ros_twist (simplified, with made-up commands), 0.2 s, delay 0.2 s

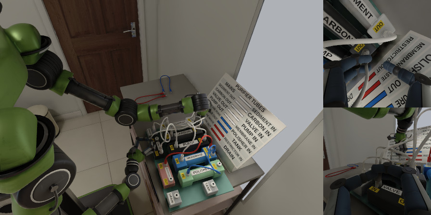R 440 39 965, 87 44 24, 44 -90 5, 0, tips 0 -7 125, 12 -2 125, -12 13 131. L 750 31 977, 11 8 -99, 83 54 14, 22, tips 0 20 129, 12 -19 131, -12 -19 130. Base. Camera 250 -514 1757, 30 65 -70, 91 -41 1

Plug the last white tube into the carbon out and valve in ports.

right_twist: {linear: {x: -0.002, y: 0.001, z: 0.001}, angular: {x: 0.00, y: 0.00, z: 0.00}}
right_gripper: {position: 0.000}
right_thumb: {thumb_x: 0.000, thumb_y: 0.005, thumb_z: -0.003}
right_index: {index_x: 0.000, index_y: 0.000, index_z: 0.000}
right_middle: {middle_x: 0.000, middle_y: 0.000, middle_z: 0.000}
left_twist: {linear: {x: -0.006, y: 0.005, z: -0.064}, angular: {x: 0.00, y: 0.00, z: 0.00}}
left_gripper: {position: 0.022}
left_thumb: {thumb_x: 0.000, thumb_y: 0.000, thumb_z: 0.000}
left_index: {index_x: 0.000, index_y: 0.000, index_z: 0.000}
left_middle: {middle_x: 0.000, middle_y: 0.000, middle_z: 0.000}
cmd_vel: {linear: {x: 0.000, y: 0.000}, angular: {z: 0.00}}
